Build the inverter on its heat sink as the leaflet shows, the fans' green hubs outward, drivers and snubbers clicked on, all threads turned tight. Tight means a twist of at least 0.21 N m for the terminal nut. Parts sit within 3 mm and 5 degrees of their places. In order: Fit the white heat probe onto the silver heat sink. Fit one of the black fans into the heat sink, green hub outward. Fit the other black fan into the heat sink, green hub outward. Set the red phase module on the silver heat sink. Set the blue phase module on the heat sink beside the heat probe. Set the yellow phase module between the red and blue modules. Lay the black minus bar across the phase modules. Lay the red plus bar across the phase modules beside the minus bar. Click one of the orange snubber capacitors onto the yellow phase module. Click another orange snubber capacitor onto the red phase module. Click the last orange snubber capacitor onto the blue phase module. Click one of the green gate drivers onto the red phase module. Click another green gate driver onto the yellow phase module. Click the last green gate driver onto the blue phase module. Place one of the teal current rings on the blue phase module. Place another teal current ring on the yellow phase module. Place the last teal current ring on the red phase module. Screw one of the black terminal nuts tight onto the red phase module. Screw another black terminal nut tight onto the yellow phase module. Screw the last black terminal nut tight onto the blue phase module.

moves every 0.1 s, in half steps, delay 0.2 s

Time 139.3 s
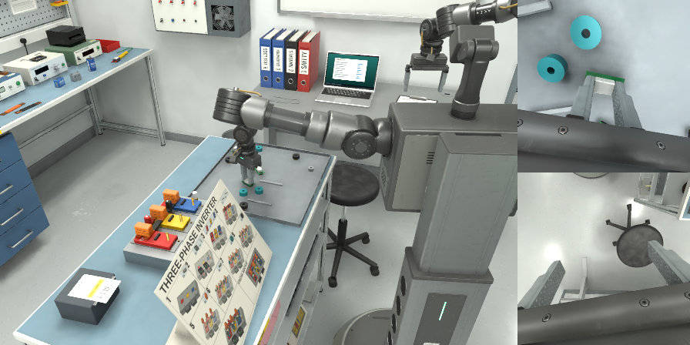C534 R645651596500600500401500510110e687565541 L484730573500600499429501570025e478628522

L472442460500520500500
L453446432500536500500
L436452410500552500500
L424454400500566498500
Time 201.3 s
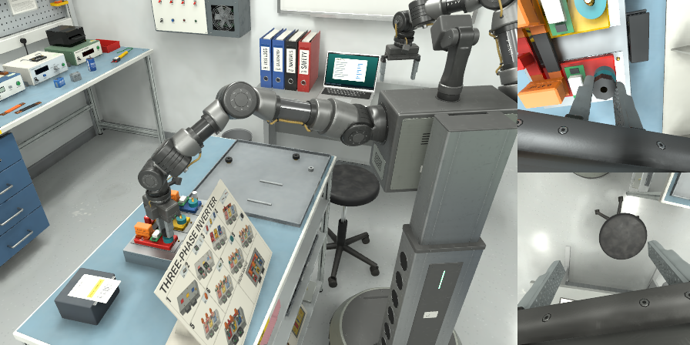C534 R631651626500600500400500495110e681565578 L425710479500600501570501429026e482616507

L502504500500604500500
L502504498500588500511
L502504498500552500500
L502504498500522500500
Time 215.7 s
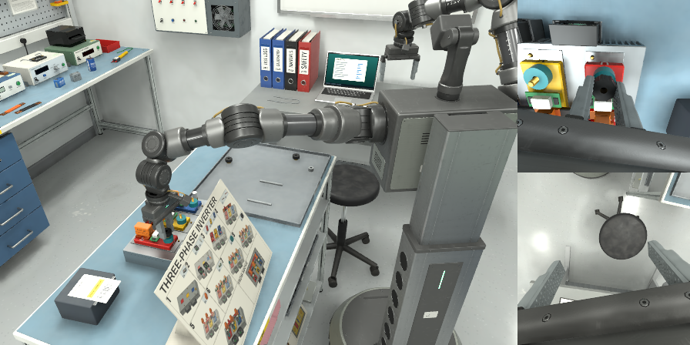C534 R631651626500600500400500495110e681565578 L425711479501600501436501423026e487624487

L502498498500618500500
L502498498500616500500
L502498498500618500500
L500498498500618500500
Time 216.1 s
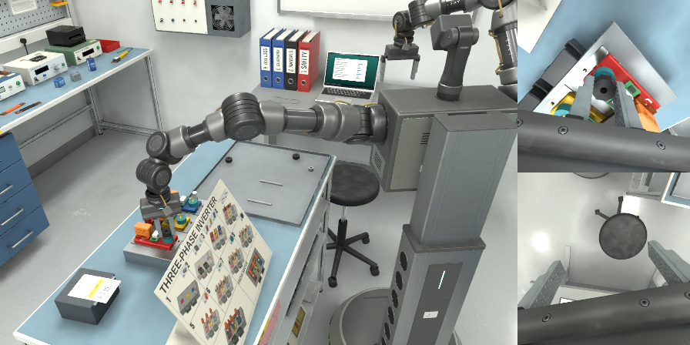C534 R631651626500600500400500495110e681565578 L426711479501600500401501485026e487620489

L500498498500618500500
L500498498500616500500
L500498498500616500500
L500498498500616500500
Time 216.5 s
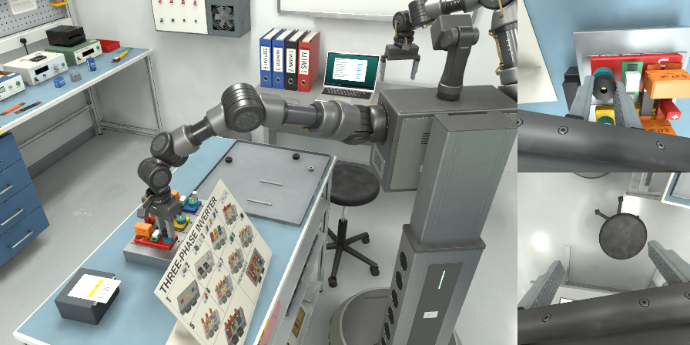C534 R631651626500600500400500495110e681565578 L426711479501600499422501563026e487615492

L500498498500616500500
L500498498500618500500
L500498498500618500500
L500498498500616500500
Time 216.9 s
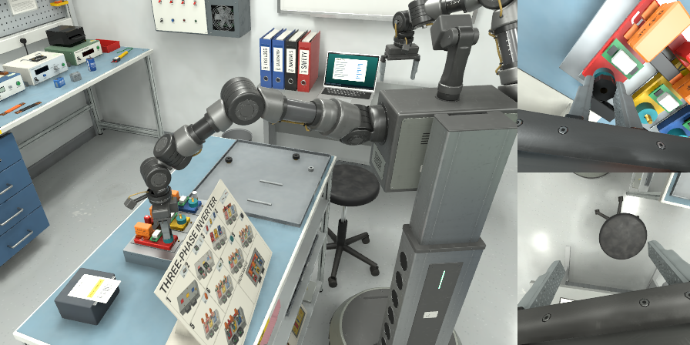C534 R631651626500600500400500495110e681565578 L426711479500600499493501600026e487612496

L500498498500616500500
L500498498500616500500
L500498500500616500500
L500498500500616500500
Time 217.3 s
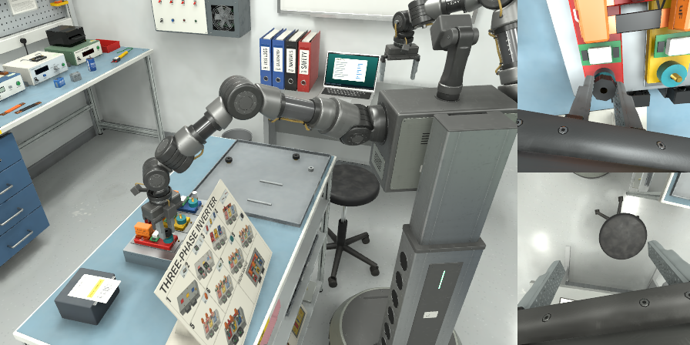C534 R631651626500600500400500495110e681565578 L426711479499600500576501565026e485611502

L500498500500616500500
L500498500500616500500
L500498500500616500500
L500498500500614500500
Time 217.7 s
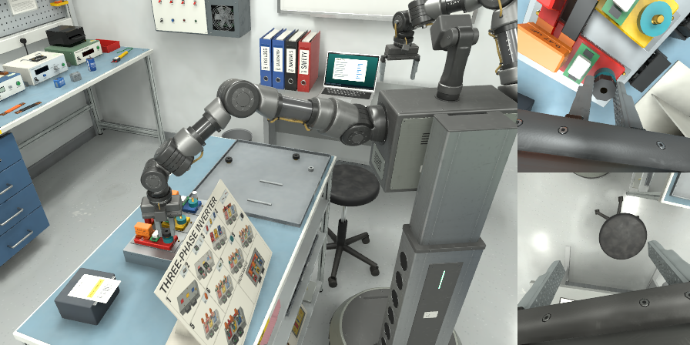C534 R631651626500600500400500495110e681565578 L425711479499600501599501489026e483614505

L502498500500602500500e493514505
L502498500500584500500
L502498500500552500500e500502498
hold
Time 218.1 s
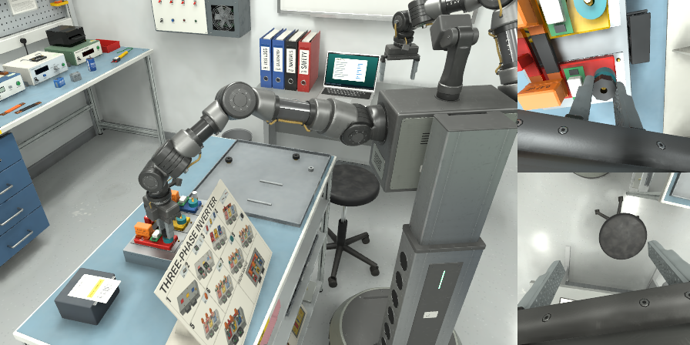C534 R631651626500600500400500495110e681565578 L425711479499600501568501426026e482617507

hold
L502498500500504500500
hold
L502496500500504500512
hold
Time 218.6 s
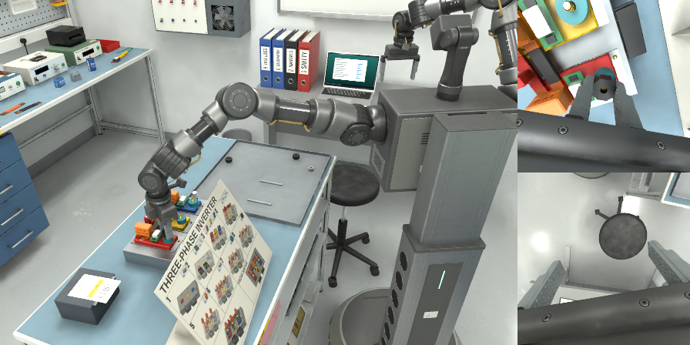C534 R631651626500600500400500495110e681565578 L425711479500600501561501421026e482617507

hold
hold
hold
hold
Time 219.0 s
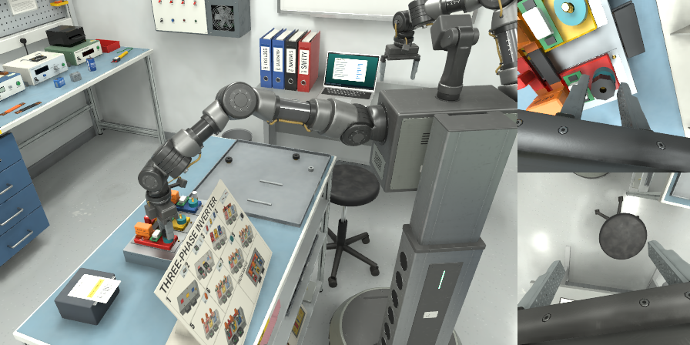C534 R631651626500600500400500495110e681565578 L426711479500600501560501420038e482617507

L501478504500498500500
L504456512500494500500
L511452535500484500500
L519468562500472500503
L526486595500456500500
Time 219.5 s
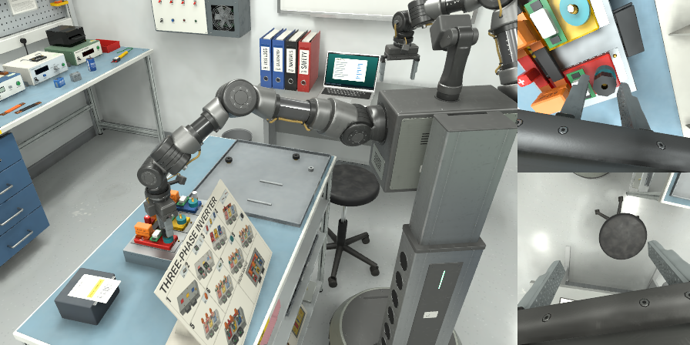C534 R630651626500600500400500495110e681565578 L425707480500600501562501421038e483614508

L532500619500440500500
L536506630500428500500
L536506630500422500500
L537506626502418500500
